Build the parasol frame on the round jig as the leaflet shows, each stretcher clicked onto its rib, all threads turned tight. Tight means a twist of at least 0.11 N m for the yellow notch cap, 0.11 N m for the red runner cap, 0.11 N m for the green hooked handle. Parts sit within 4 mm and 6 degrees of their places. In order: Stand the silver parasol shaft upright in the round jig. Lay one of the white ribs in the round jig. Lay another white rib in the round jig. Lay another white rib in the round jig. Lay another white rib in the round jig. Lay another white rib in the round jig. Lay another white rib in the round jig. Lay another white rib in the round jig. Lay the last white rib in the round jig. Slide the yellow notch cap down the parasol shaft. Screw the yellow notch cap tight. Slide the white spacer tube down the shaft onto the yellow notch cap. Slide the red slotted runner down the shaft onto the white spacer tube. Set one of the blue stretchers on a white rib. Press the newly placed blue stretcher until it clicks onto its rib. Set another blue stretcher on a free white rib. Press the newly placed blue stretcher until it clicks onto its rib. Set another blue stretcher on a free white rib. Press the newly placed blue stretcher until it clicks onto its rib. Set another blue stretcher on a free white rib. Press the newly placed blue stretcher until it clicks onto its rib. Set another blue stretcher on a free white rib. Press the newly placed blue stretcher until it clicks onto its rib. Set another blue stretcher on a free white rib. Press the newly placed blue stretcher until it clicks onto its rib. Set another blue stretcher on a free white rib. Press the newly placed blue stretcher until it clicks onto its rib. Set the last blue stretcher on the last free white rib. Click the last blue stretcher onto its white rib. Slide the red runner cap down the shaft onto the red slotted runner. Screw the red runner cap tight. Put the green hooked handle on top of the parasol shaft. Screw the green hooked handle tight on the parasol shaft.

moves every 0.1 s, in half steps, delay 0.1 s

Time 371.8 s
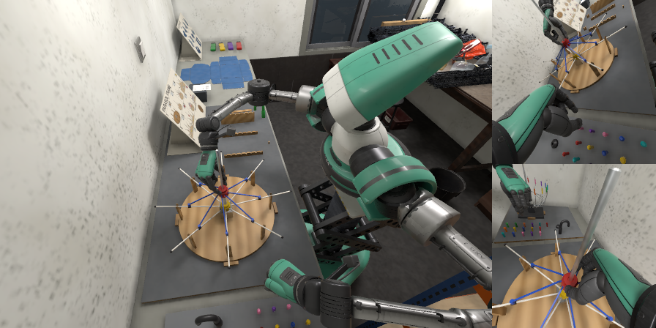C547 R476661375535591479448500415013t515527624i516566626m507543565r490540557l479541552e511629476 L522665298500600501567501426004t515467625i515439626m507456574r490460566l479461560e619616271

R508502503500584500500
R510502503500582500500
R510502503500582500500m500501499r500502499
R509502501502590499500
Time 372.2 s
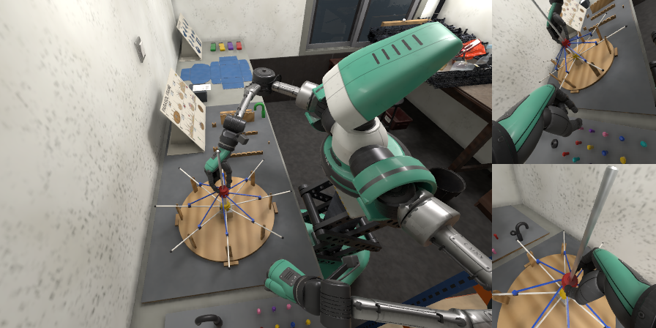C547 R476661375516591462408500460014t516527624i516566625m507544563r490541557l478541551e516622486 L522665298500600501567500426004t515467625i515439626m507456574r490460566l479461560e619616271

R508502499502602499500
R509502496500608500500
R509500495500612500500e462482380
R509500495502600499500e472484376
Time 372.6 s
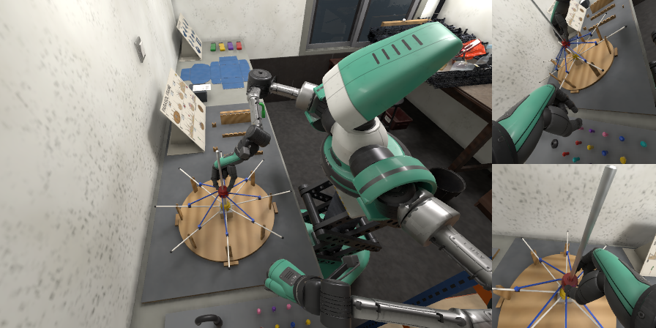C547 R477661375486590459405500533014t516527624i516566625m507545563r490543556l478541551e511618475 L522665298500600500567500426004t515467625i515439626m507456574r490460566l479461560e619616271

R506500493504578500500t501512497
R505500496504548499500t501506499i501494499
R504500499502520499500t501500500i500501500
Rt500499500
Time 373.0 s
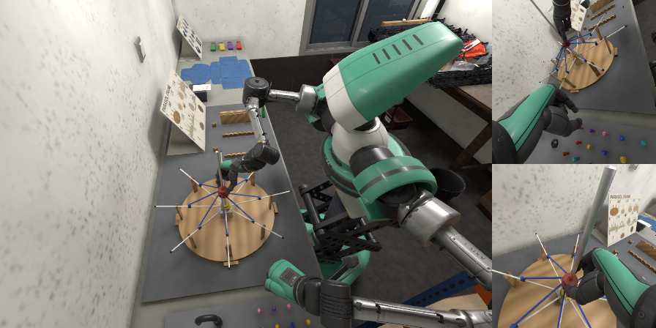C547 R477661374469591471432500573015t515526624i516566626m507545563r490543556l478541551e507617455 L522665298500600500567500426004t515467625i515439626m507456574r490460566l479461560e619616271

Rt500498500i500501500
Rt500498500i500501500
Rt500497500i500502500
hold
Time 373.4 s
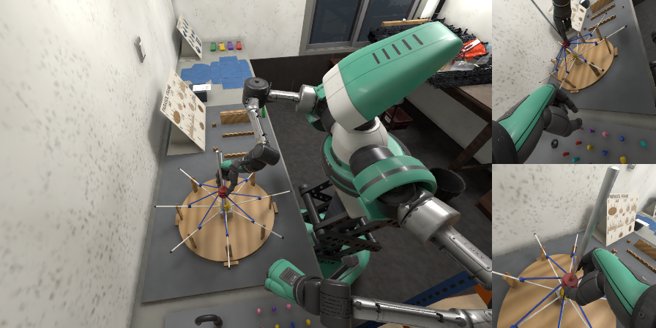C547 R477661375469591471432500573018t515524624i516568626m507545563r490543556l478541551e507617454 L522665298500600501567500426004t515467625i515439626m507456574r490460566l479461560e619616271

Rt500499500i500502500m500500501
Rm500499505r500498503l500499504
Rm500498507r500498507l500499503
Rm500498508r500498506l501498506
Rm500500506r500500502l501499504
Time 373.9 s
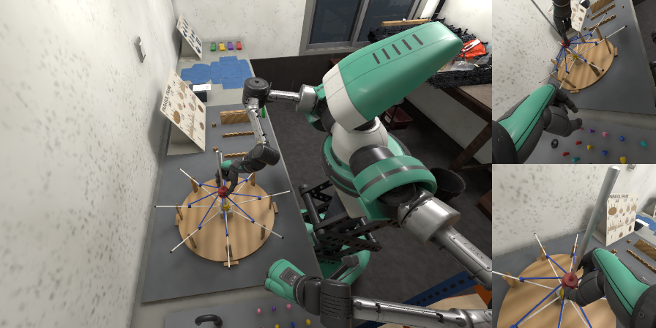C547 R477661374469591471432500573020t515522624i516571626m507544567r490541559l478541554e507617454 L522665298500600500567500426004t515467625i515439626m507456574r490460566l479461560e619616271

Rm500501504r500500502l501499504
R498498501500486500500t500498500i499502499m500500502r500500502l500500502
R497498503500464500500m500500501
R496498506500436500500r500500502l500500501e512500581
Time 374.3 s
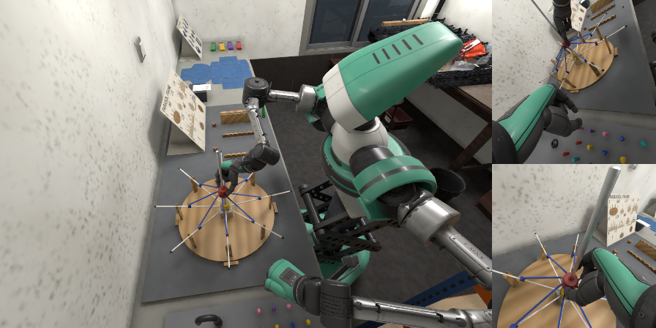C547 R477661374470591470429500570020t515522624i515571626m507543573r490540564l479539559e507617455 L522665298500600501567501426004t515467625i515439626m507456574r490460566l479461560e619616271

R493498505497408499500i500501500r500500502
R493498505497394499500e535516624
R493498505500390500500e538516603
R492498501500396500500e532508573
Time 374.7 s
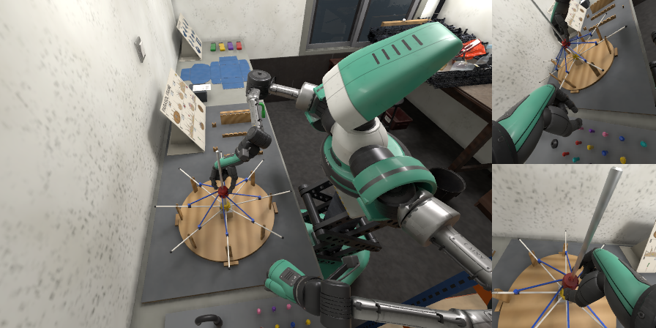C547 R477661375493591459402501518023t515521624i515573625m507543574r490540566l479539560e511619475 L522665298500600501567501426004t515467625i515439626m507456574r490460566l479461560e619616271

R491496499498408501500e521510543
R491496499496414500500e508514516
R492498497497416499500e493530492
R492496495498418501500
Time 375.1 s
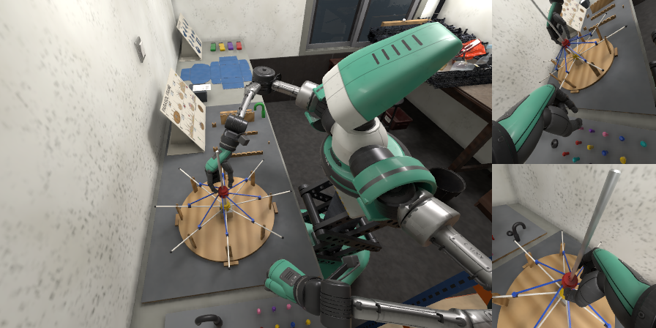C547 R477661375521591465413501450023t515521624i515573625m507543574r490540566l479539560e515621485 L522665298500600501567501426004t515467625i515439626m507456574r490460566l479461560e619616271

R493502494497414499500e474564448
R495498491497404499500e468560416
R499502492497394499500e464534385
R500500489498392501500e469504364
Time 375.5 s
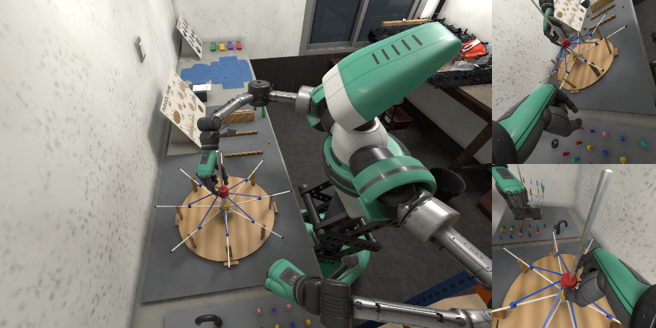C547 R476660375539591484461501408023t515521624i515573625m507543574r490540566l479539560e510632474 L522665298500600500567500426004t515467625i515439626m507456574r490460566l479461560e619616271

R500502489498398501500t500502500i500499500e479482352
R500502494501414502500t500503500i500498500e494472363
R501500497501434502500t501507499i501494499m500500498r500500498l500500498
R500500500501462502500t500503500i500497500m500500501r500500501l501500500
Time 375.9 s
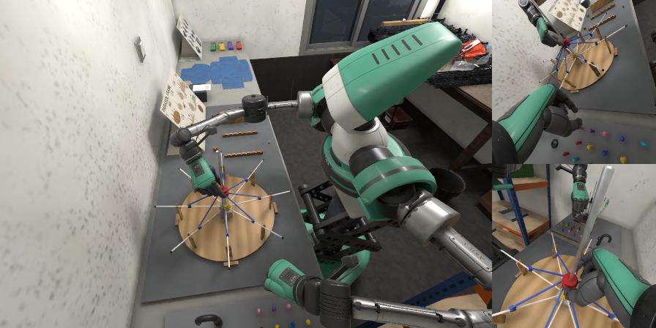C547 R476661373540591513532499405021t515522624i515572625m507543574r490540566l479539560e506630445 L521665298500600500567500426004t515467625i515439626m507456574r490460566l479461560e619616271

Rt500503500i500497500r500500501
Rt499502501i499498501r500500501l500500501
Rt500503500i500497500
Rt500501500i500499500
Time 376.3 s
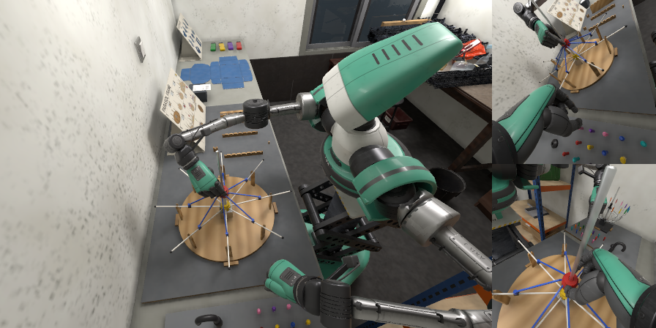C547 R476661374537591519548499412015t515526624i515569625m507543574r490540566l479539560e507628436 L522665298500600500567500426004t515467625i515439626m507456574r490460566l479461560e619616271

Rt500505498i501494498m500500498r500500499l500500499
Rt501511497i502489497m500500497r500500497l501500497
R501500502500502500500t501513497i502487497m500500497
R501500502500520500500t501513497m500500497r500500497l501501497
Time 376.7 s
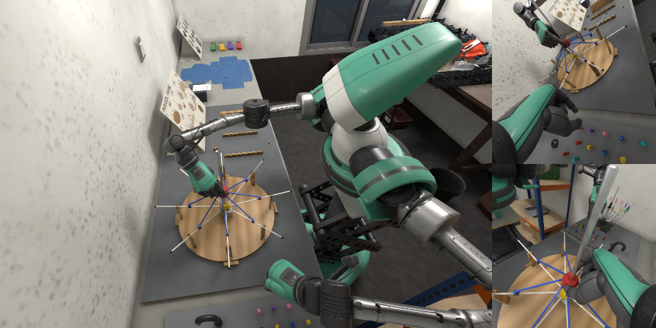C547 R476661374537591519547500412013t515527624i516567625m507543572r490540564l479539558e507628436 L522665298500600501567500426004t515467625i515439626m507456574r490460566l479461560e619616271

R500500504500544500500m500500497r500500497l501500497
R497500510500570500500m500500497r500500497l500500498e497518625
R500500511500590500500m500500497r500500497l500500498e509512646
R502500510500602500500e525504649
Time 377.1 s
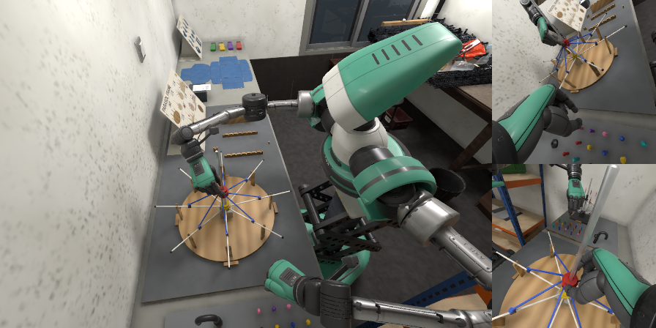C547 R475661374541591505511500401013t515528624i516567625m507543569r490540561l479539555e506631451 L522665298500600501567501426004t515467625i515439626m507456574r490460566l479461560e619617271

R504502509500608500500m500500497r500501497l500501498e535490635
R504502509500602500500e537474608
R505502509498592501500t502513497m500500497l500501498
R507502506500586500500m500501498r499501498
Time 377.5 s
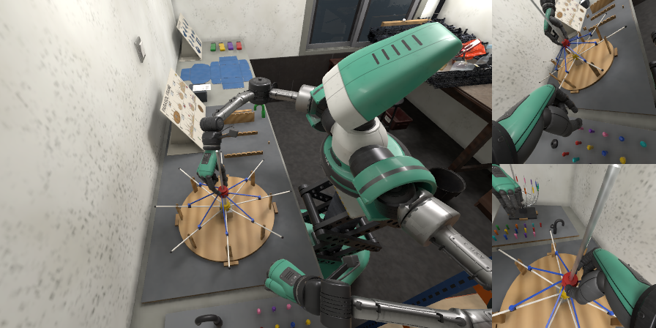C547 R476661375533591476441500419013t515528624i516567625m507543565r490541558l479540552e512629479 L522665298500600501567501426004t515467625i515439626m507456574r490460566l479461560e619617271

R508502503500582500500
R507502502500582500500e504480505
R507502502499586498500t502512497m500501499r500502499l500501499
R508502499499596498500
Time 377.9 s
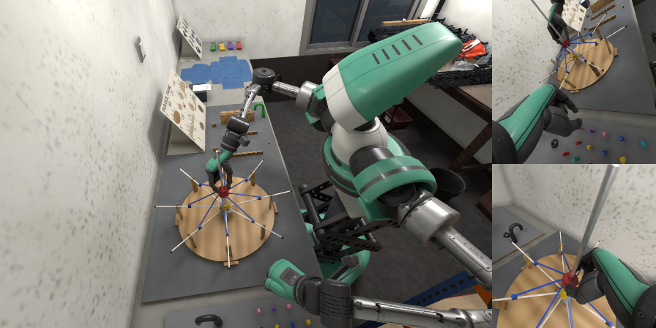C547 R477661375513591460405500468013t515528624i516567625m507544564r490542556l478541551e516622486 L522665298500600501567500426004t515467625i515439626m507456574r490460566l479461560e619616271

R507500497502606499500e465478421
R507500495502612499500e461474387
R507500495503608501500e466482372
R507500495503588501500e477494385
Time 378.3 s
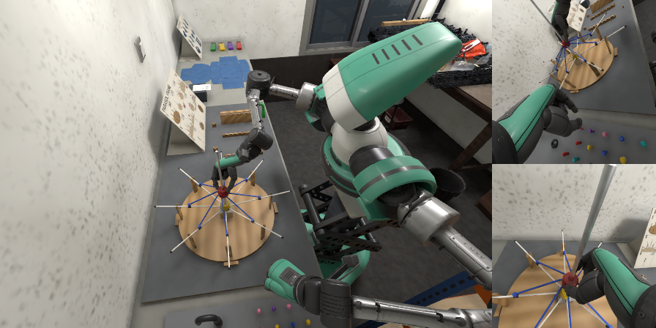C547 R477661375482590461409500542013t515528624i516567625m507545563r490543556l478542551e510618471 L522665298500600500567500426004t515467625i515439626m507456574r490460566l479461560e619616271

R505500496502564499500t502509498i501491498e488500413
R502500499502534499500t500502499i500497499
R502500499502512499500t500499500i500501500
Rt500499500i500501500
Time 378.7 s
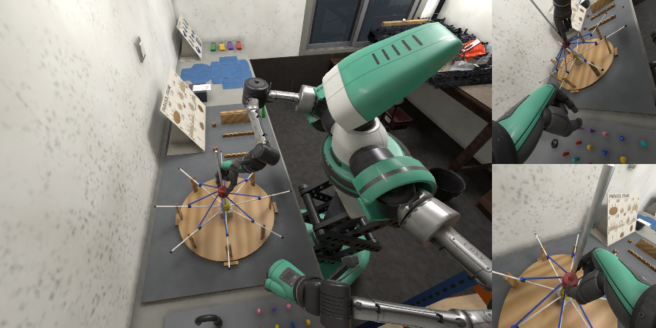C547 R477661375468590471432500573015t515527624i516568625m507545563r490543556l478542551e506617454 L522665298500600501567500426004t515467625i515439626m507456574r490460566l479461560e619617271

Rt500499500i500502500
Rt500499500
Ri500501500
hold
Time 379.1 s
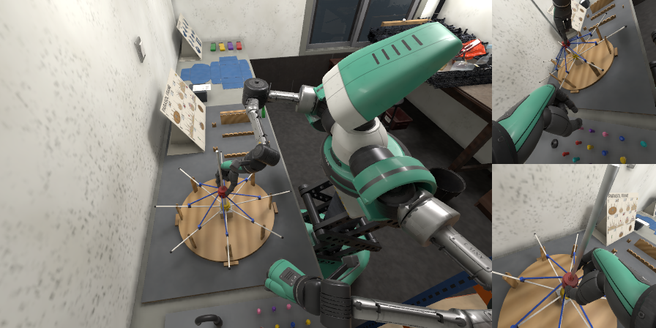C547 R477661374469590471432500573017t515526624i516570625m507545563r490543556l478542551e506617454 L522665298500600501567500426004t515467625i515439626m507456574r490460566l479461560e619616271

Rt501498500m500499505r500499502l500499501
Ri499500500m500498507r500498506l501498505
Rt500498500m500498508r500498504l500498504
R498498501500494500500t500496500i500503500m499500506r500497504l501499506
R497498503502474499500i500503500m500500502r500499505
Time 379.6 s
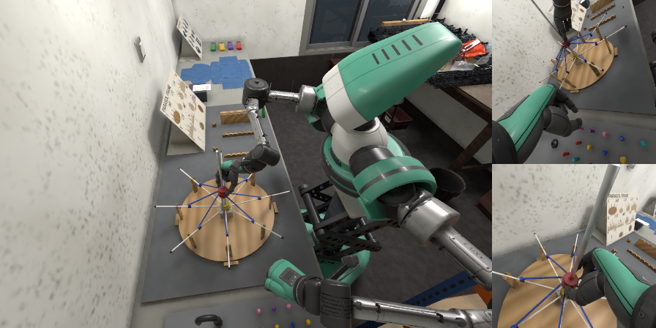C547 R477661374469591471432500573018t515524624i515570625m507543570r490541560l478540554e506618454 L522665298500600501567500426004t515467625i515439626m507456574r490460566l479461560e619616271

R497496503502450499500m500500502l501500504
R494496507499420498500m500500502r500501503e519502600
R492496507499398498500r500500502e530512623
R491498505497390499500r500500501e537518614
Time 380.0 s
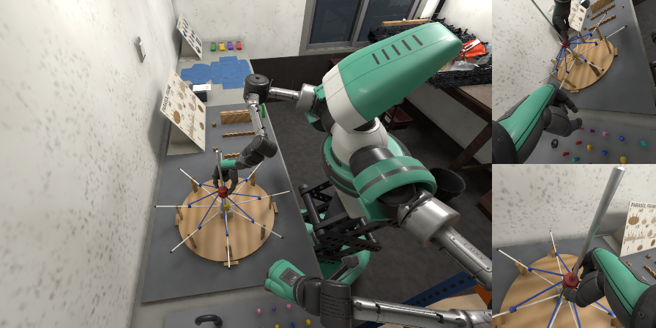C547 R477661374481591463411500545023t515520624i515573625m506543573r490540565l479539559e508618466 L522665298500600501567501426004t515467625i515439626m507456574r490460566l479461560e619616271

R493500503497392499500e536518587
R491496499498402501500e527510558
R493496498498410501500e513514527
R492498497497416499500
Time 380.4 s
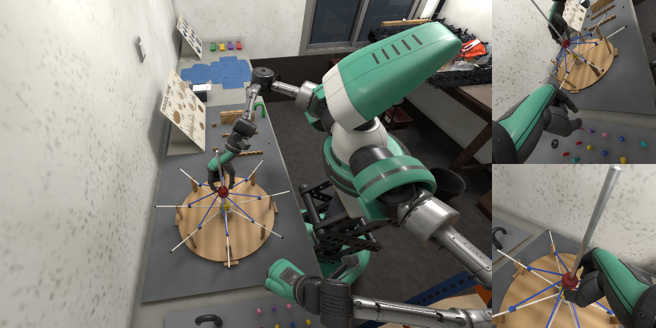C547 R477661375513591462404501470023t515520624i515573625m506543574r490540566l479540559e515620484 L522665298500600500567500426004t515467625i515439626m507456574r490460566l479461560e619617271

R492498497497416499500
R493500494497416499500e478526459
R493498494497408499500e470526434
R495498491497396499500e464528400
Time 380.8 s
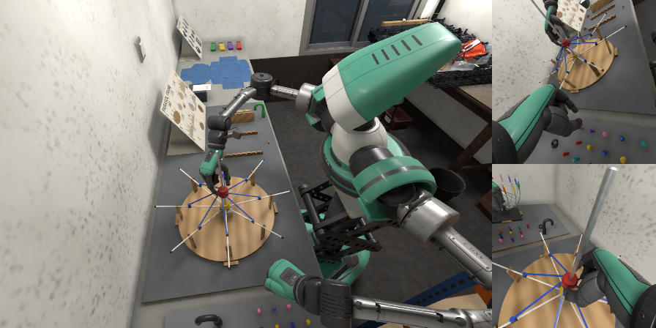C547 R476661375534591476439501420023t515520624i515573625m506543574r490540566l479540559e513626481 L522665298500600500567500426004t515467625i515439626m507456574r490460566l479461560e619617271

R498500490497392499500e466520374
R500502489498396501500e478504359
R501500491498406501500e490490352
R502502495500424500500t500504500i500496500e503484364
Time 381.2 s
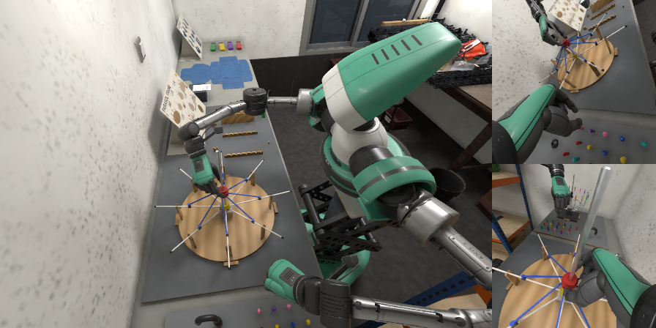C547 R475661374542591504511500401023t515520624i515573625m506543574r490540566l479540559e506629456 L521665298500600500567500426004t515467625i515439626m507456574r490460566l479461560e619616271

R503502497501446502500t500501500i500499500
R502500499501472502500t500505500i500495500
Ri500495500
hold
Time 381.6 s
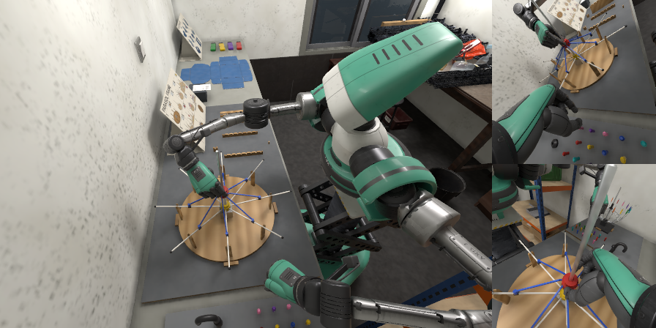C547 R476661373537591520550499413020t515523624i515571625m506543574r490540566l479540559e507627434 L522665298500600500567500426004t515467625i515439626m507456574r490460566l479461560e619616271

Rt500503500i500495500
Rt499500500i500498500
Rt500505499i500493498m500500499r500500499l500500499
Rt501511497i502488496m500500497r500500497l500500497
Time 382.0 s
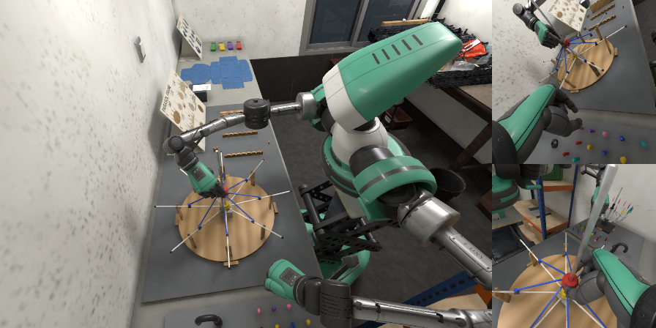C547 R476661374537591521550499413016t515525624i515568626m506543574r490540566l479540559e507627434 L522665298500600501567500426004t515467625i515439626m507456574r490460566l479461560e619616271

R499500503500508500500t502514497i502486496
R497500503500530500500t501513497m500500497r500500497
R498500505501556502500t501514497m500500497r500500497l501501498
R500500511501580502500m500500497l501501498e498514644
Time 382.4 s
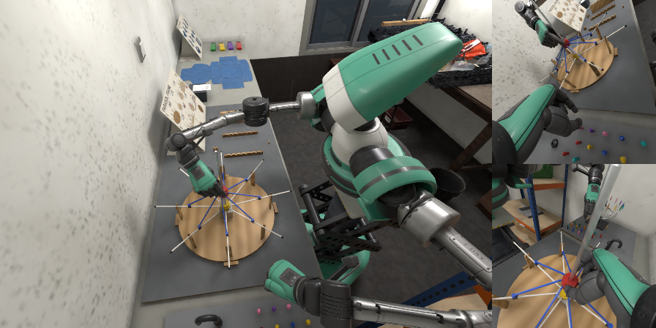C547 R475661373539591516537500407013t515526624i516566625m506543570r490540562l479540556e506628439 L522665298500600501567501426004t515467625i515439626m507456574r490460566l479461560e619616271

R501500513500598500500m500500497r500500497l501501498e513506658
R502502512500608500500t502513497m500500497l500500498e528494650
R504502509500610500500m500500497r500501497l500500498e539472631
R505502509498600501500e537456595
